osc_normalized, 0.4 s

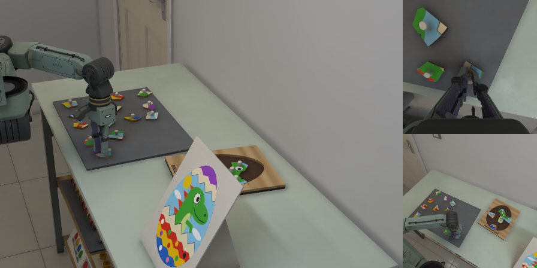R 497 84 858, 0 0 -100, 27 -96 0, 10. Base. Camera 126 -1505 1766, 35 81 -47, 92 -39 2

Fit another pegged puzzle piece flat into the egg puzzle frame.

[0.051, -0.035, 0.197, 0.001, -0.006, -0.149, 0.99, 0.000, 0.000, 0.000]
